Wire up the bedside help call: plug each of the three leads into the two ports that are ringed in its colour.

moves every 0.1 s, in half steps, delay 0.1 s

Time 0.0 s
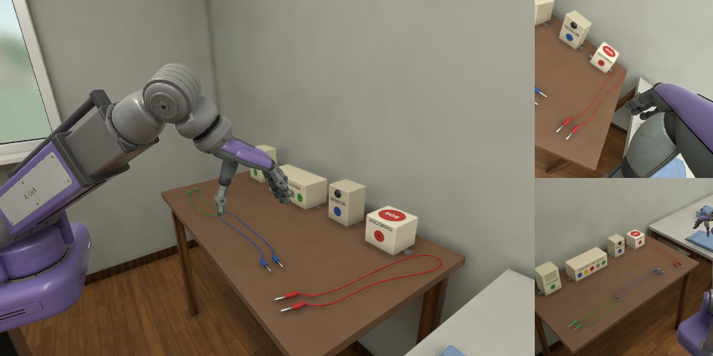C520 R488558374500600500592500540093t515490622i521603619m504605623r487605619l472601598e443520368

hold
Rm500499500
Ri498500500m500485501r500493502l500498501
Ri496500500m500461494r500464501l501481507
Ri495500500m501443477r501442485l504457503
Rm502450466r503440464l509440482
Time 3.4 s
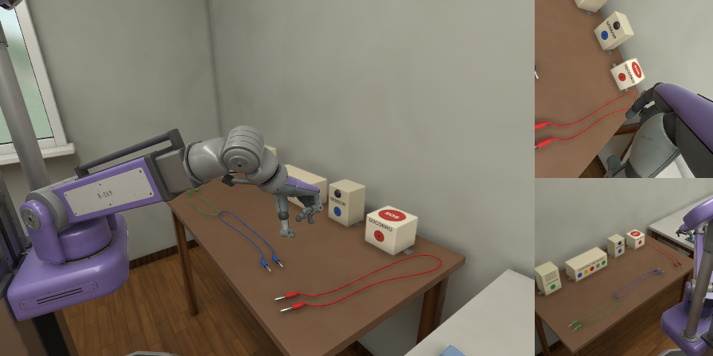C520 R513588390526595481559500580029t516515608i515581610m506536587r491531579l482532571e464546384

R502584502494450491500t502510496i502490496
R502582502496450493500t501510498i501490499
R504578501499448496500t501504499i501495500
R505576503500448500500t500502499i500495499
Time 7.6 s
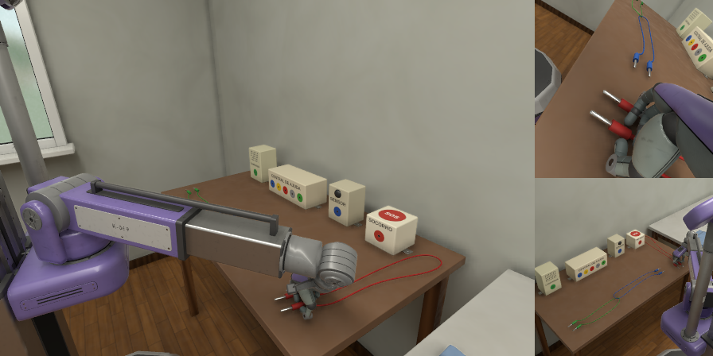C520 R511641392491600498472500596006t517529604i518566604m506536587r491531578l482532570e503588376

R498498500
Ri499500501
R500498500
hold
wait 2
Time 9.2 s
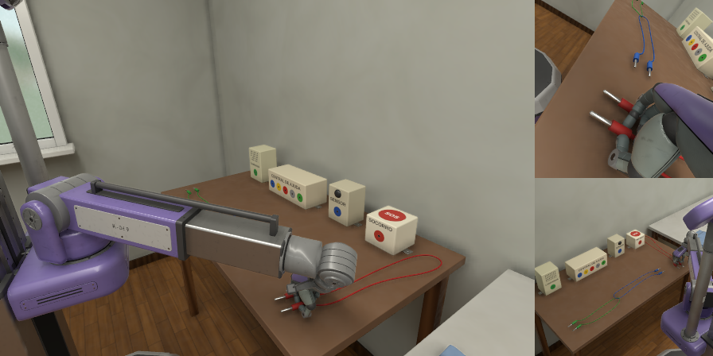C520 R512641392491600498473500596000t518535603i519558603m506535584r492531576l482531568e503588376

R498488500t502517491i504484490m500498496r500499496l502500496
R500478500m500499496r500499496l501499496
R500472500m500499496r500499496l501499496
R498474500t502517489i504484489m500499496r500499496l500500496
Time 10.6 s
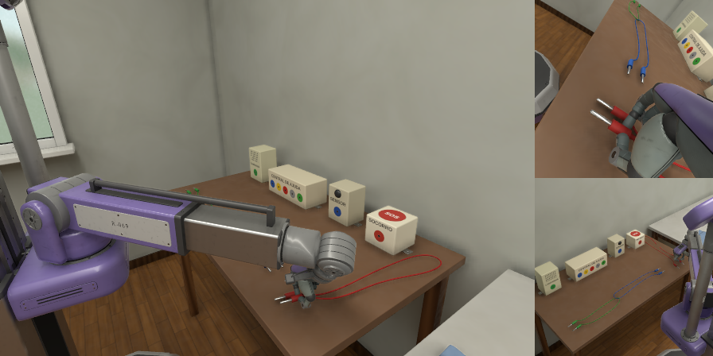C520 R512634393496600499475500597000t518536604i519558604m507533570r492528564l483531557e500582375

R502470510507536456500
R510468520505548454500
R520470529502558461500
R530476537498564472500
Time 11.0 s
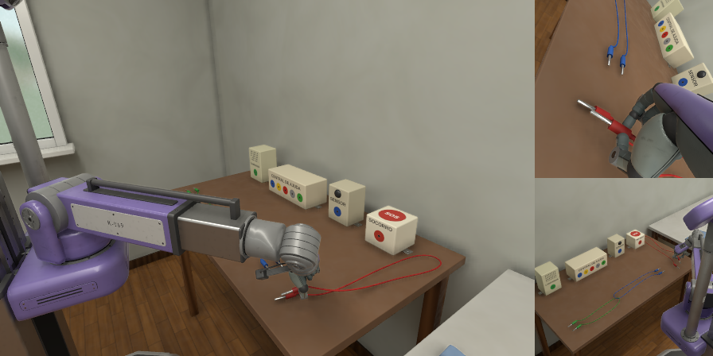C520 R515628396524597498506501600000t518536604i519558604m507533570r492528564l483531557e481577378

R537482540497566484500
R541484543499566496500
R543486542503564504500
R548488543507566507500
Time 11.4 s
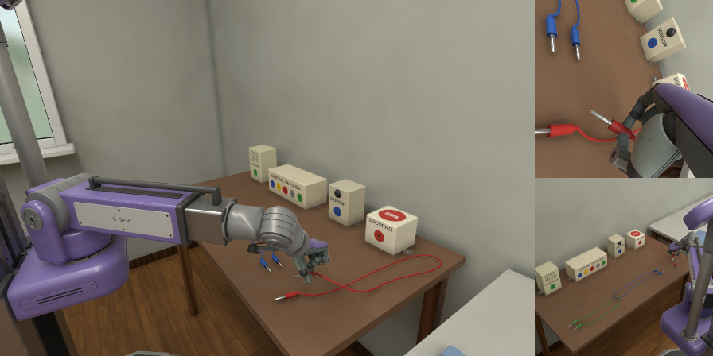C520 R523625404524596485549501587000t518536604i519558604m507533570r492528564l483531557e476575392

R548490543510566510500
R548492543513564512500
R548496543515564511500
R547498542516564511500
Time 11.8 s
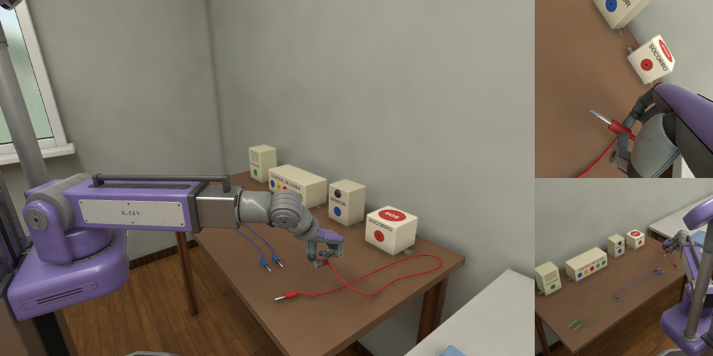C520 R532624412509599486583500556000t518536604i519558604m507533570r492528564l483531557e482573404

R545500542518564509500
R545502540519564504500
R542506538517564503500
R542508536516566501500
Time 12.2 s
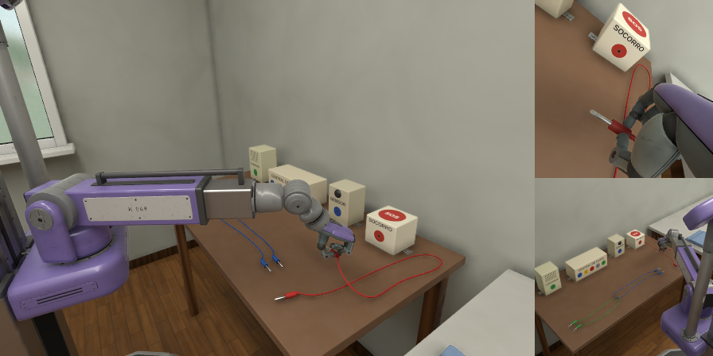C520 R541624420500600497599500515000t518536604i519558604m507533570r492528564l483531557e489574415

R540510537516566499500
R540510537514566497500
R538510537512564498500
R540512535509566496500
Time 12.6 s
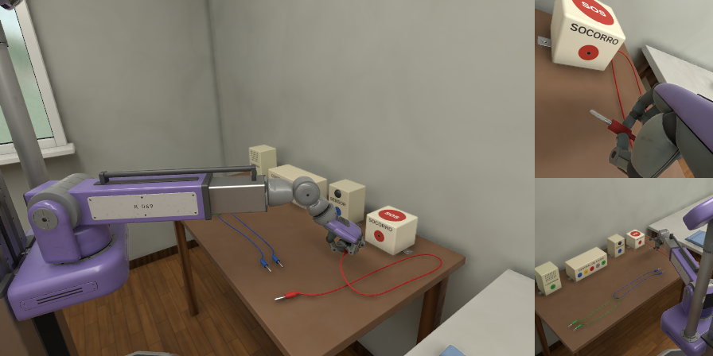C520 R550627428502600506595500470000t518536604i519558604m507533570r492528564l483531557e496576428

R537514533507564494500
R537514533505562495500
R535514532504560497500
R532514528504554497500
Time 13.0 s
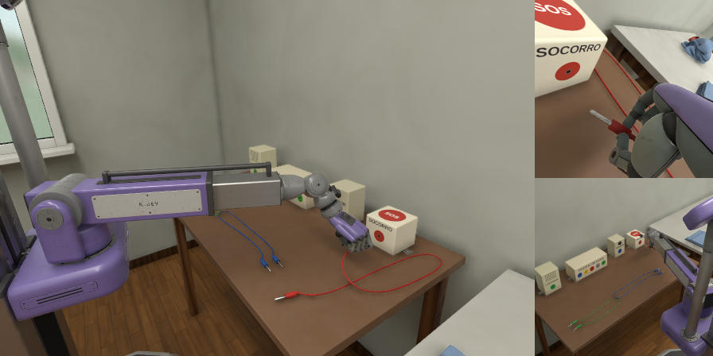C520 R558630435507599508574500432000t518536604i519558604m507533570r492528564l483531557e506579443

R527510523502546498500
R522506516502536498500
R515504511500524498500
R509502504500516500500
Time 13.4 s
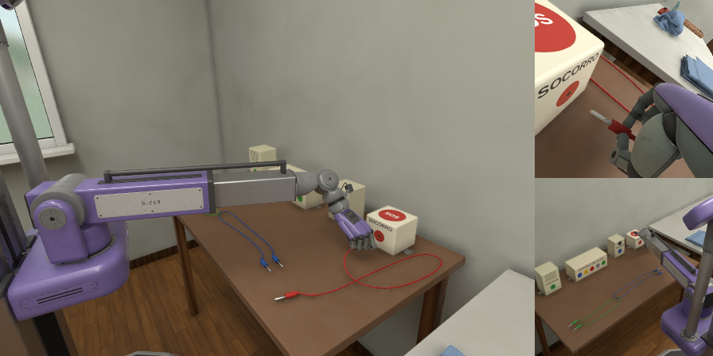C520 R563632438511599506553499415000t518536604i519558604m507533570r492528564l483531557e515581451

R502500502
R500498500
R500498500500500500500
R500498500
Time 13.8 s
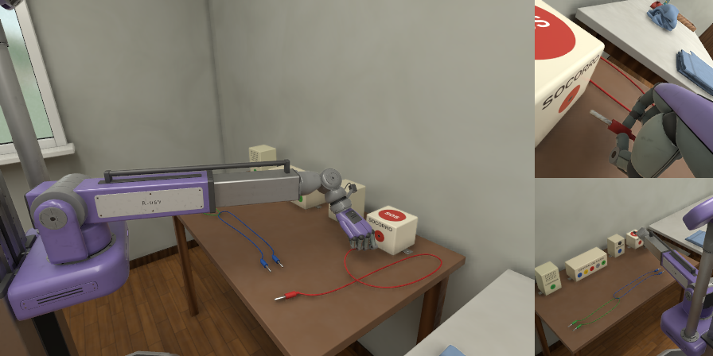C520 R563632439511599506550500414000t518536604i519558604m507533570r492528564l483531557e516582452

hold
hold
R502498502
R507498505502502500500
R510496510
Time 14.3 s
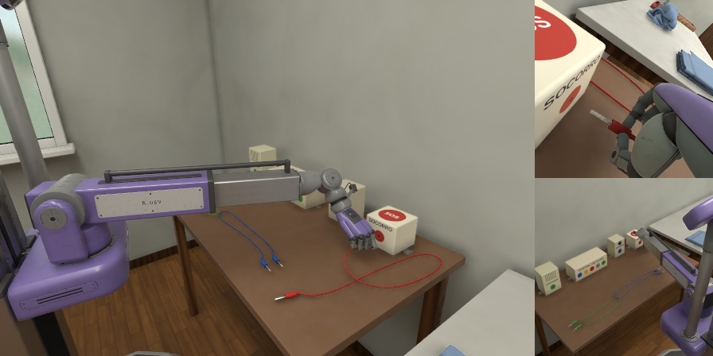C520 R564632439511599506550500414000t518536604i519558604m507533570r492528564l483531557e517582453

R513492514502504500500
R513492514
R512494510
R509496506
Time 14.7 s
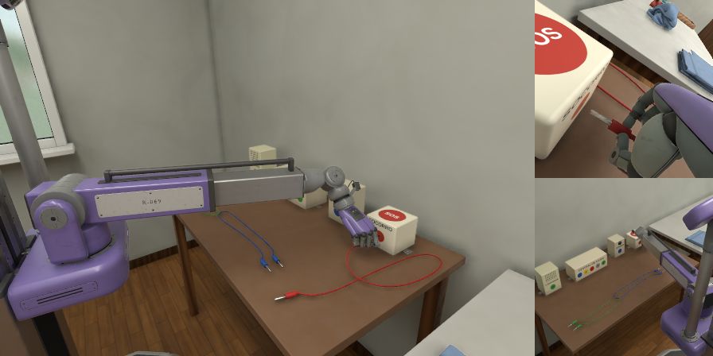C520 R567632442511599507548501412000t518536604i519558604m507533570r492528564l483531557e520581455

R509498506
R511498506
R512496508
R512494508
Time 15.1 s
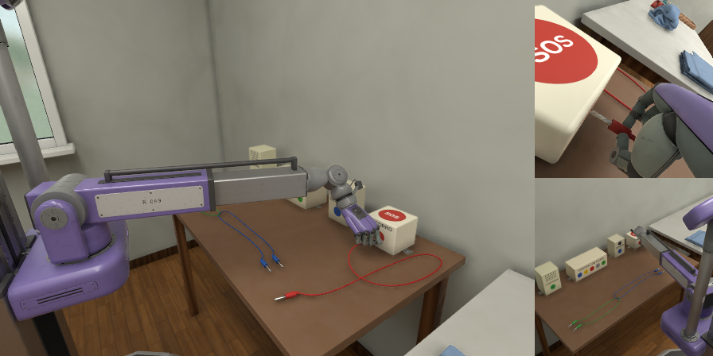C520 R569632443511599507548501412000t518536604i519558604m507533570r492528564l483531557e523581457

R514494509
R514496509
R513498514
R515500515
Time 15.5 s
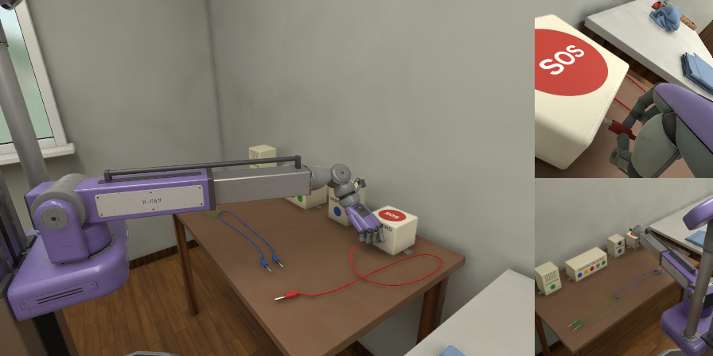C520 R572631445511599507548501412000t518536604i519558604m507533570r492528564l483531557e526580459

R517498513
R519498514
R520500516
R517502513500500500500
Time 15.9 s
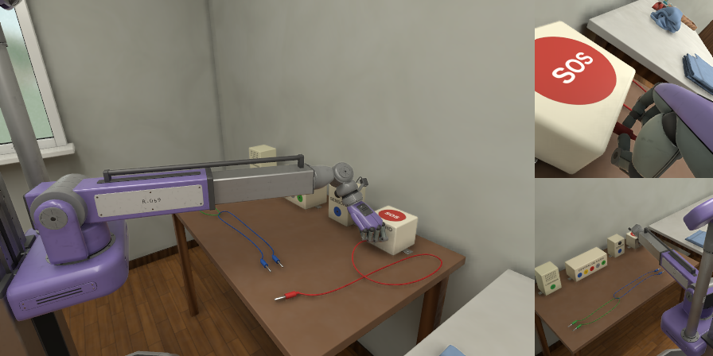C520 R575631447511599507548501412000t517537604i519558604m507533570r492528564l483531557e528580460

R512500510
hold
hold
R503500505
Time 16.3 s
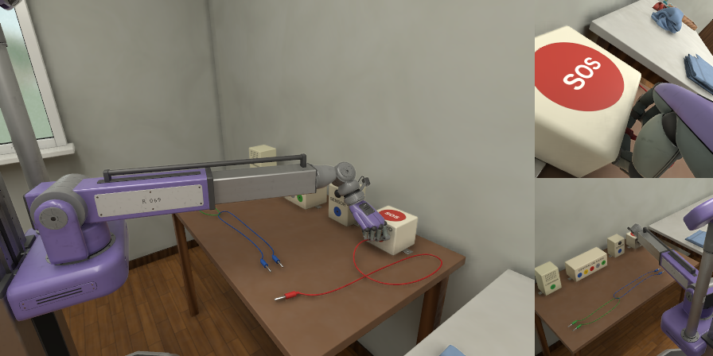C520 R576631447512599507548501412000t516537604i519558604m507533570r492528564l483531557e529580460

R498500502
R496500499
R494500499
R494500499
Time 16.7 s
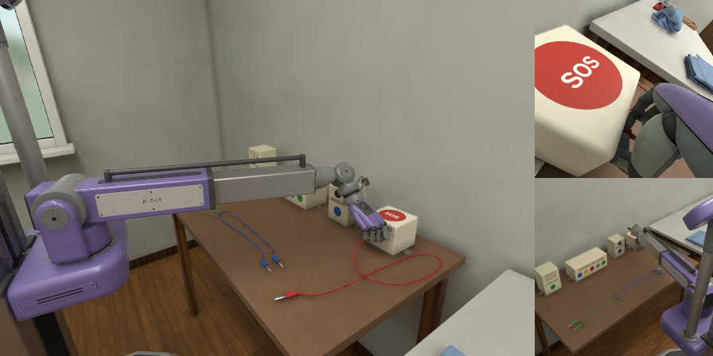C520 R575631447512599507548501412000t518537604i519558604m507533570r492528564l483531557e528580460

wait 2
R498500500t500509495i502491494r500500499
R498500502t499500500i500501500r500500501
Rt500499500r499500500
Rr500500499
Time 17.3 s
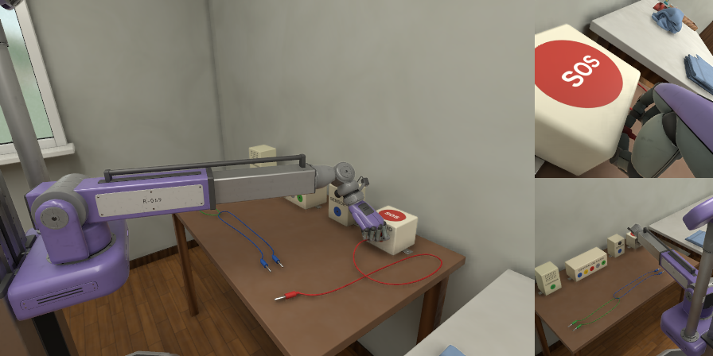C520 R575631447511599507548501412000t518536604i519561604m507533570r492528565l483531557e528580460

R498500498t501498500i500499500r500500499
Ri499500500
Rt500494500i499504501m500500501r500500501
Rt500493501i499506501m500502505r500500504l499501504
Rt499496500i499506500m500501510r499502509l499500506
Ri500502500m500502512l500500510
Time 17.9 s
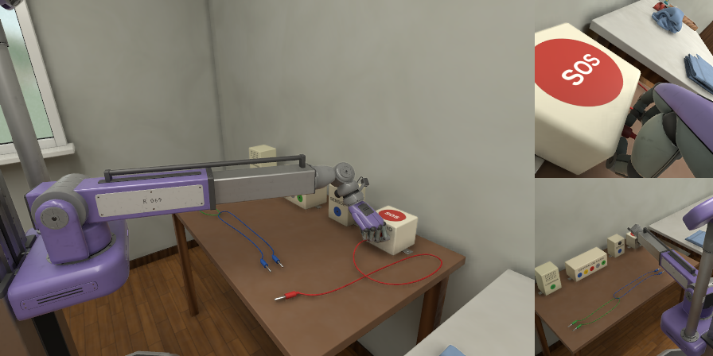C520 R575631447511599507548501412006t518529604i518565605m507534573r492528568l482532559e528581460

R498494498500498500500r499502507l500501507
R495488497500492500500t500501500m500502504r500501503l500501504
R490478492500480500500i500499500m499501503r500501503l500501502
R483470487500468498500m499501503l500500502
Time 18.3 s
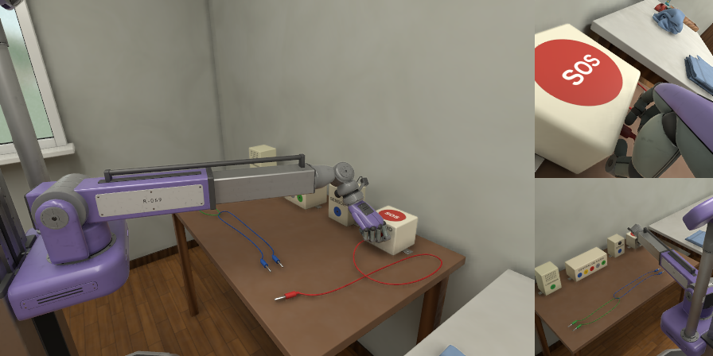C520 R574630447511599507551501414007t518529604i518567605m507535583r491531576l482532567e526579459

R473468479500454500500l500500504
R466472474498446500500m500501502l500500503
R459476469498440502500
R457484468496440503500
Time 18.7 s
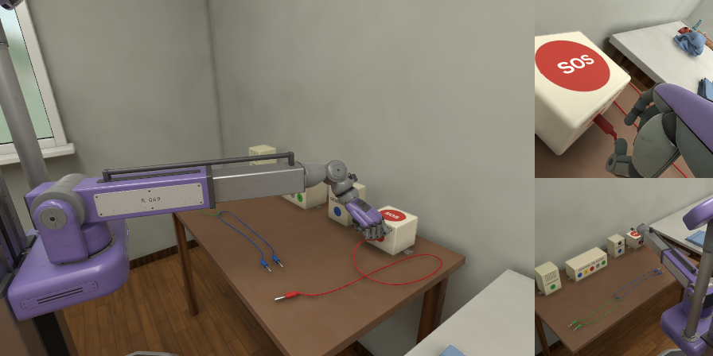C520 R569625443508599509577500436007t518530604i518566605m506536586r491531578l482532570e515574447

R454490466495438503500
R452496467493438504500
R452500465490438502500
R452504465488438502500
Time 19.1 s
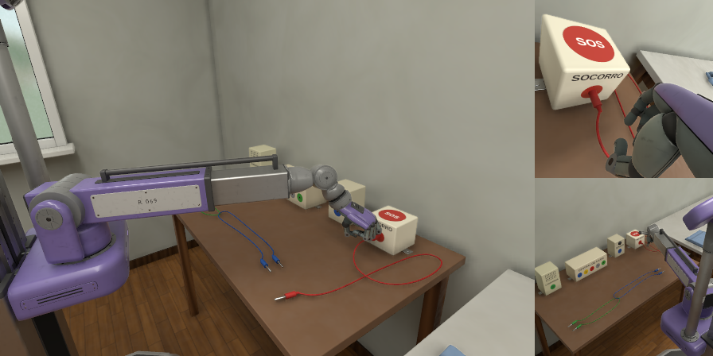C520 R559623437501600507596500473007t518530604i518566605m506536587r491531578l482532570e505573433

R450506465486438501500
R450508465485440499500
R450510465485440497500
R450512465483438497500
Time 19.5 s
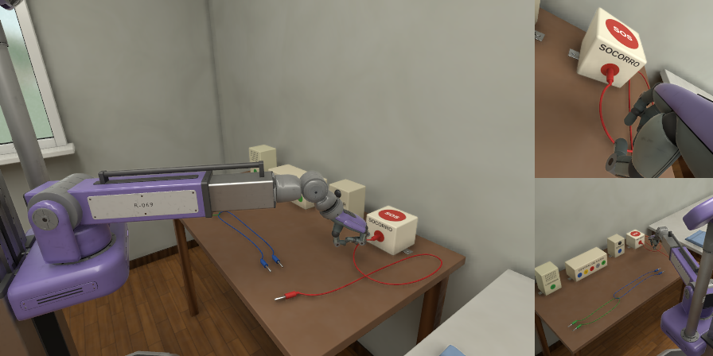C520 R550625430501600498599500515007t518530604i518566605m506536587r491531578l482532570e496575421

R450510465483438495500
R448510466482438493500
R448510466484440491500
R450508465485440489500
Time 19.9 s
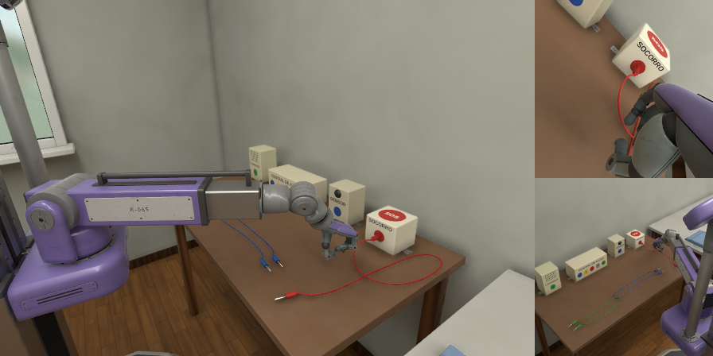C520 R540627423508599487583500555007t518530604i518566605m506536587r491531578l482532570e488576411

R452506463489438488500
R450506463490438490500
R450506463492438491500
R452504465494438493500
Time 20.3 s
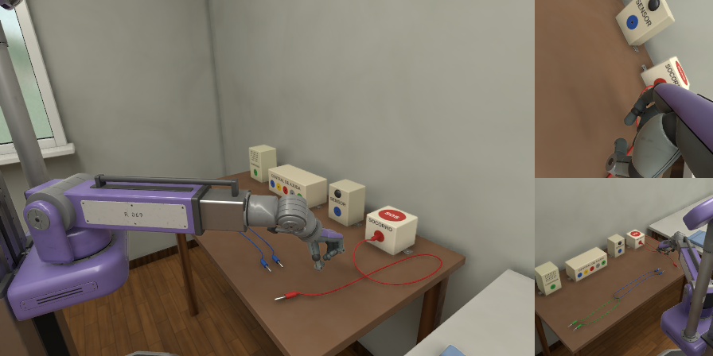C520 R530628416522596486553500585007t518530604i518566605m506536587r491531578l482532570e482578400

R454502464499438496500
R456500464500438502500
R458498466500440510500
R461500467500444518500
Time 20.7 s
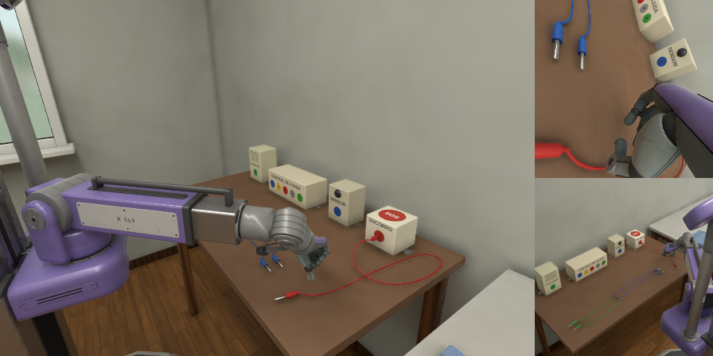C520 R521629409529596496513500599007t518530604i518566605m506536587r491531578l482532570e483578389

R465504470498448529500
R471510477495456536500
R480514484491468538500
R485520489489480539500
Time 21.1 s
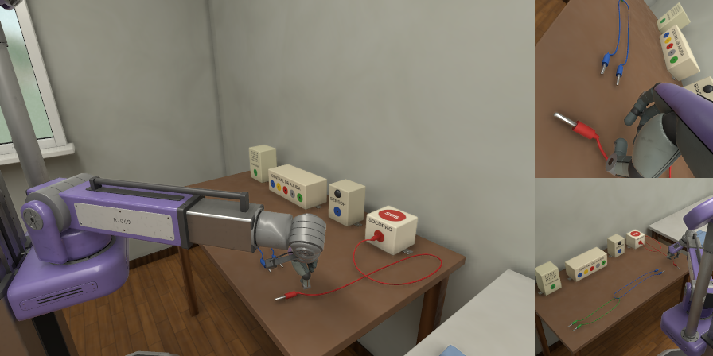C520 R513630404511599502479500598007t518530604i518566605m506536587r491531578l482532570e495579384

R493518493490488533500
R497512496494496520500
R498504498496498509500
R498502500499500504500
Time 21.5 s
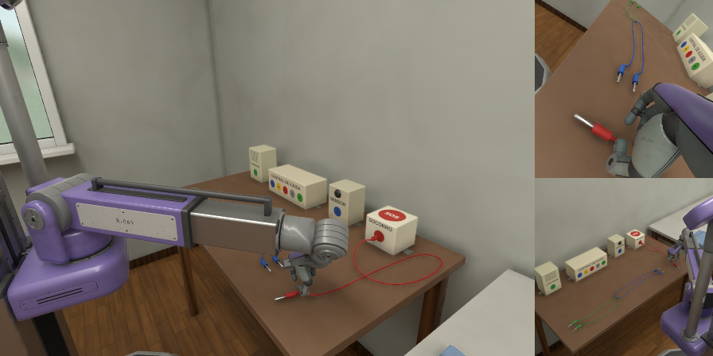C520 R511633403493600498472500596007t518530604i518566605m506536587r491531578l482532570e502582385

hold
hold
hold
R496502499500502500500
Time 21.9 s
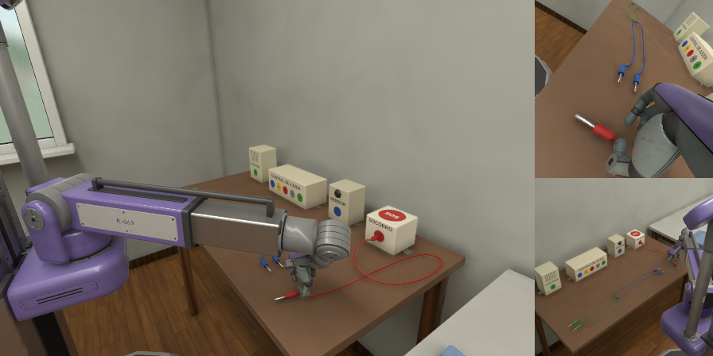C520 R511634403492600498472500596007t518530604i518566605m506536587r491531578l482532570e503582385

R491508496
R489516494500504500500
R489520494500504498500
R489522496500504498500
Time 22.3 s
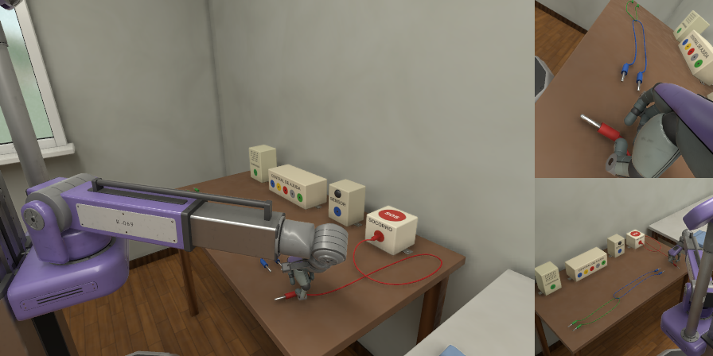C520 R510637402492600498474500597007t518530604i518566605m506536587r491531578l482532570e500585384

R491520498t500501500i500498500
R496516499t500505500i501495499
R498512498
R498508498i501495499
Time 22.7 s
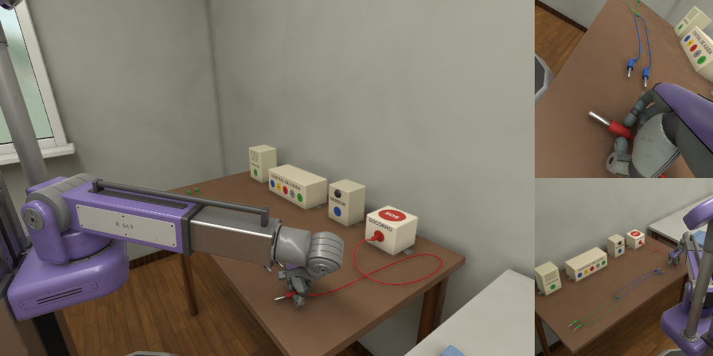C520 R508640402492600498475500597001t518533604i519562605m506536587r491531578l482532570e499588384

Ri500495499
Rt500498500i499500500
R500500500t501504497i501495497m500499498r500499498l501500499
Rt502511494i503489493m500498496r500499496l501499497
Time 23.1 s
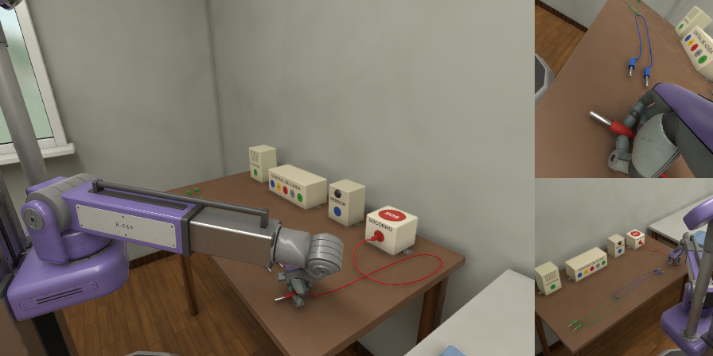C520 R508641402492600498475500597000t518534603i519560604m506536586r491531578l482532570e499588384

R500500500t502516491i503485490m500498496l502499496
R498494500m500498496r500499496l502499496
R498488500t502517491i500484490m501498496r500499496l502500496
R498478500m501499496r500499496l501499496
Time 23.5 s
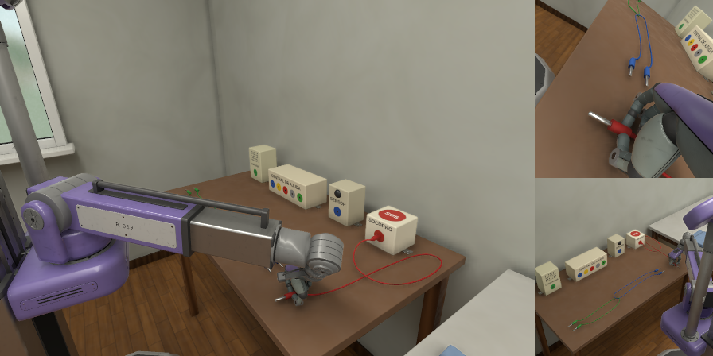C520 R508640402492600498475500597000t518536603i520558603m506534581r491530574l484531564e499587384

R500472500i503484489m500499496r500499496l501499496
R500474500t502517489m500499496r500499496l500499496
R500480500m500499496r500499496
R498488500m500499496r500499496l500501498
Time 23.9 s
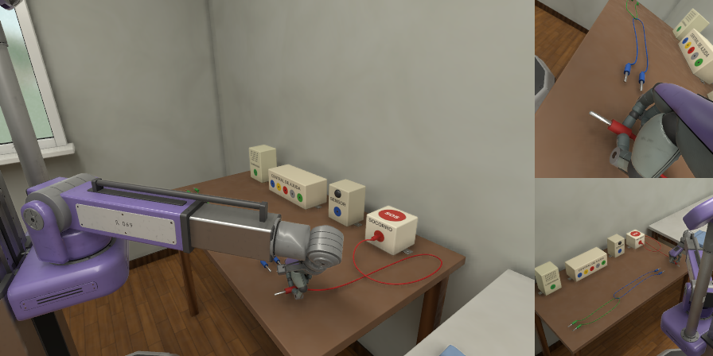C520 R508635402492600498475500597000t517536604i519558604m507532576r492529569l484530559e499584384

Rm500499496r500499496
hold
Rm500500497r500500497l500501499
hold
R498494502501502494500
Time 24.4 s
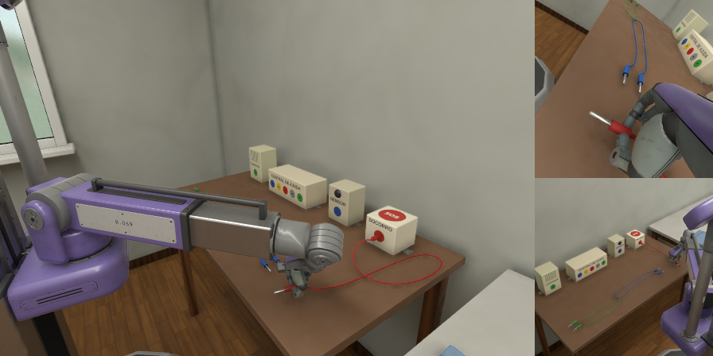C520 R508635402492600498475500597000t517536604i519558604m507532571r492528566l483531557e499583384

R499486504505506483500m500501499r500501498
R503474514508516470500
R508466531508526460500
R517462552506534458500
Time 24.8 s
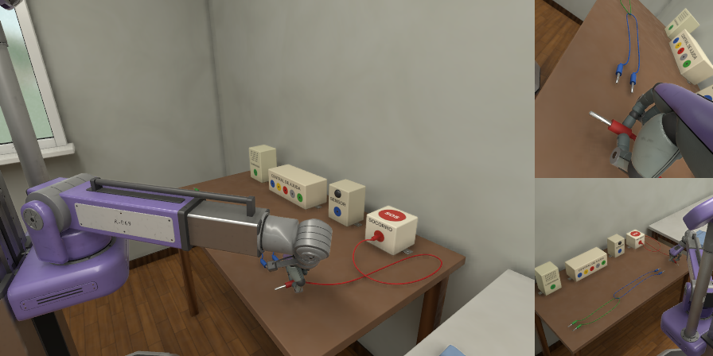C520 R510631405511599501485500599000t517536604i519558604m507533570r492529565l483531556e489579385

R522462571503540463500
R527466584501544473500
R527472593499546484500
R524476597499546494500
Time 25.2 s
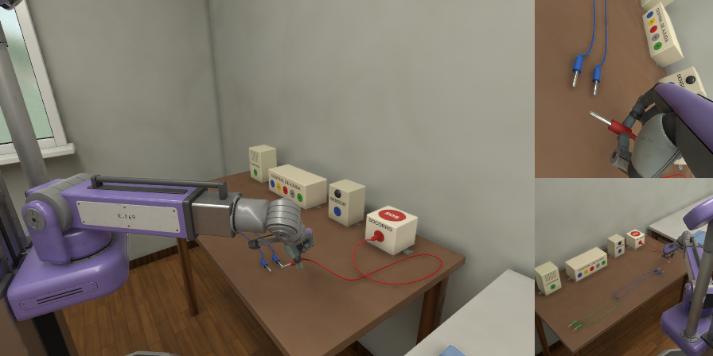C520 R516624421529596495514501599000t517536604i519558604m507533570r492529565l483531556e477574400

R519482596500546500500
R515484597503546504500
R512488598506546507500
R506490599508546511500
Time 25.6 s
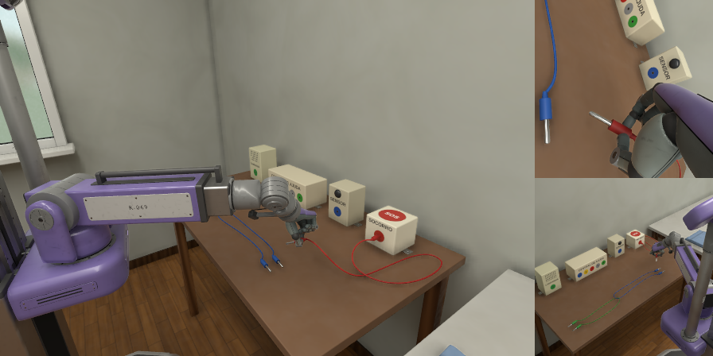C520 R520621440523597487545501589000t517536604i519558604m507533570r492529565l483531556e474572420

R501492598509546513500
R495494597511548512500
R492498593513546512500
R488500592515548511500
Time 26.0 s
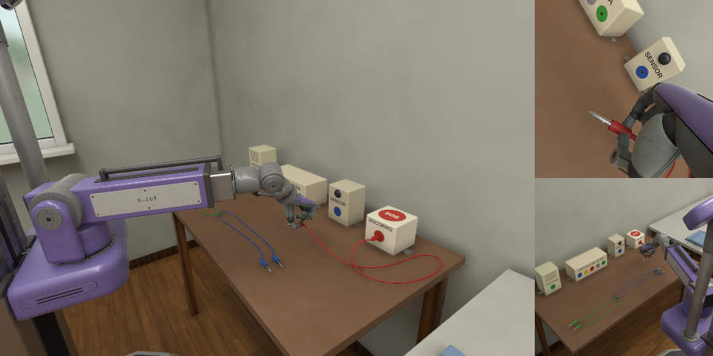C520 R519620459510599489571501570000t517536604i519558604m507533570r492529565l483531556e472570438

R484502591515548511500
R479502590516548511500
R477504588518546509500
R475506587518548507500
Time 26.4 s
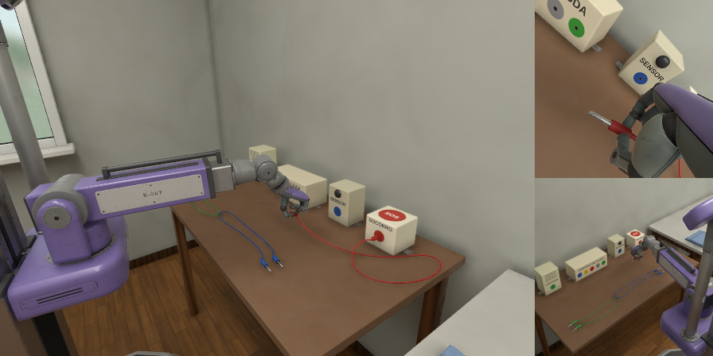C520 R515621478500600498590501543000t517536604i519558604m507533570r492529565l483531556e468571455

R474506585515548505500
R472506583515548505500
R470508584517548503500
R468510582515548501500
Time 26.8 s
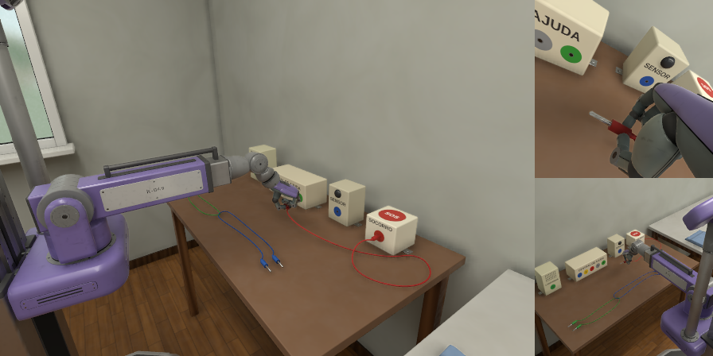C520 R510623496498600509599501511000t517536604i519558604m507533570r492529565l483531556e462573472

R466510582512550500500
R467510580510550500500
R467512580510550498500
R469512580508550498500
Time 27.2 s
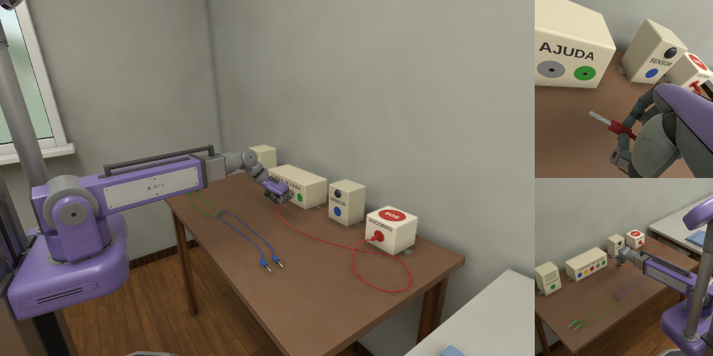C520 R504625513503599516597501477000t517536604i519558604m507533570r492529565l483531556e455576492

R469512578506552499500
R470512575504552499500
R472514575502554500500
R477514570500552502500
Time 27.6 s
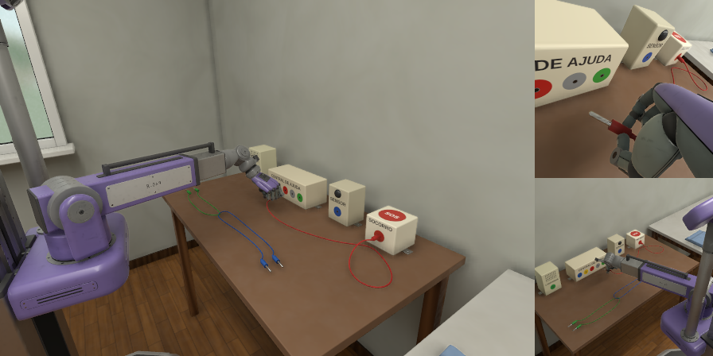C520 R498628529510598516582500443000t517536604i519558604m507533570r492529565l483531556e451578515

R484514564498552502500
R493512555497546505500
R498510543495540507500
R504506532497534507500
